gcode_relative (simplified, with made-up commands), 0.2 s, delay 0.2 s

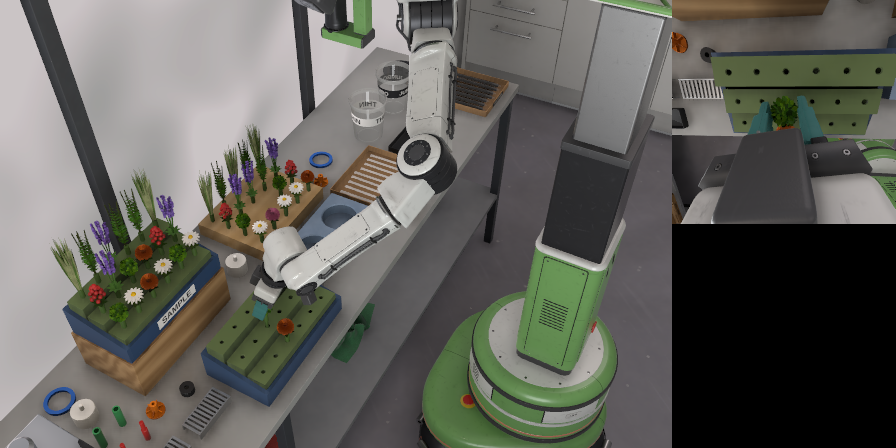R 455 536 909, 34 6 -94, 18 -98 0, 38. Base. Camera -285 1319 2192, 40 -59 -70, -85 -52 -5

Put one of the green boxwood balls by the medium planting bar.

G91 G1 X0.0 Y0.0 Z-5.6 A0.0 B0.0 C0.0 S35.7
